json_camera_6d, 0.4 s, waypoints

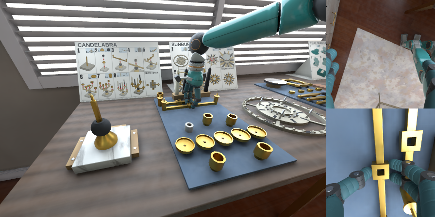R 126 -24 542, 0 87 50, -23 -49 84, 25, tips 0 -21 145, 12 21 147, -12 21 146. L -452 25 -282, 0 87 50, 83 -28 48, 126, tips 0 75 145, 12 -74 147, -12 -74 147. Base. Head -34 30. Camera 277, 0 -87 -50
{"right": {"position": [0.126, -0.024, 0.542], "rotation": [-0.973, 0.112, -0.201, -0.230, -0.488, 0.842], "gripper": 0.025, "thumb": [0.000, -0.021, 0.145], "index": [0.012, 0.021, 0.147], "middle": [-0.012, 0.021, 0.146]}, "left": {"position": [-0.452, 0.025, -0.282], "rotation": [-0.559, -0.415, 0.718, 0.829, -0.279, 0.485], "gripper": 0.126, "thumb": [0.000, 0.075, 0.145], "index": [0.012, -0.074, 0.147], "middle": [-0.012, -0.074, 0.147]}, "base": [0.000, 0.000, 0.000], "head": [-0.592, 0.523]}

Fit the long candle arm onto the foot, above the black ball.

{"right": {"position": [0.126, -0.026, 0.541], "rotation": [-0.974, 0.108, -0.197, -0.225, -0.484, 0.846], "gripper": 0.005, "thumb": [0.000, 0.003, 0.134], "index": [0.012, 0.001, 0.138], "middle": [-0.012, 0.001, 0.139]}, "left": {"position": [-0.452, 0.025, -0.282], "rotation": [-0.558, -0.415, 0.719, 0.830, -0.279, 0.483], "gripper": 0.126, "thumb": [0.000, 0.075, 0.145], "index": [0.012, -0.074, 0.147], "middle": [-0.012, -0.074, 0.147]}, "base": [0.000, 0.000, 0.000], "head": [-0.592, 0.523]}
